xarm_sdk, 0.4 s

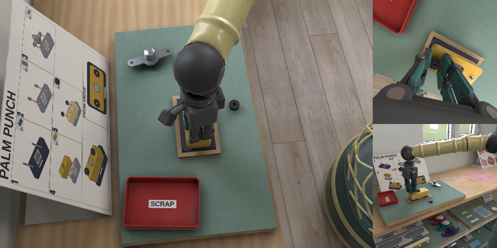R 784 88 106, 0 0 -100, 26 -96 0, 21. Camera 791 509 964, 2 -45 -89, -100 1 -3
arm.set_servo_cartesian([783.8, 87.7, 106.1, 179.9, -0.2, 15.2])
arm.set_gripper_position(162)

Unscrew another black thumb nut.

arm.set_servo_cartesian([784.0, 87.4, 105.9, 179.9, -0.2, 15.0])
arm.set_gripper_position(279)
